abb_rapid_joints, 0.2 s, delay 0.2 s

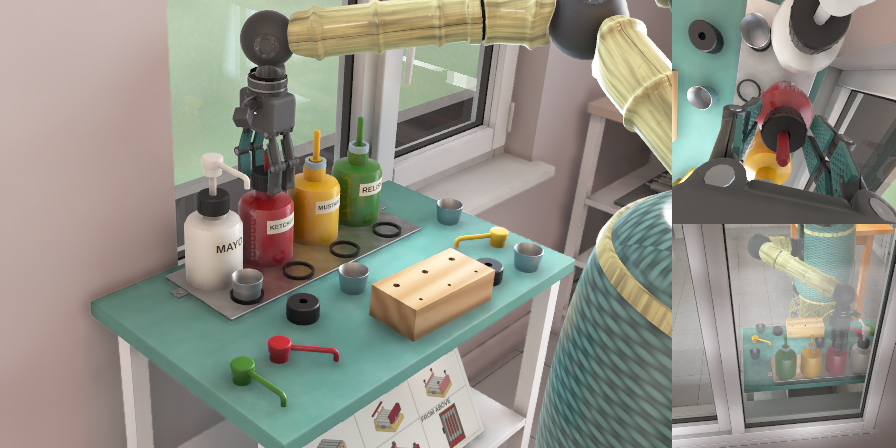R joints 116 14 67 77 -62 -80 -45, 838 62 158, 1 0 -100, 98 19 1, 64. Torso joints 454. Camera -298 719 751, 72 -51 -46, -56 -83 5
MoveAbsJ [115.6,13.8,66.5,76.8,-62.1,-80.3,-45.4], vmax, fine, tool0;
g_MoveTo 64.0;
Set_torso [453.6];

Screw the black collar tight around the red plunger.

MoveAbsJ [113.1,14.7,70.6,76.6,-65.2,-82.8,-79.5], vmax, fine, tool0;
g_MoveTo 42.1;
Set_torso [452.7];
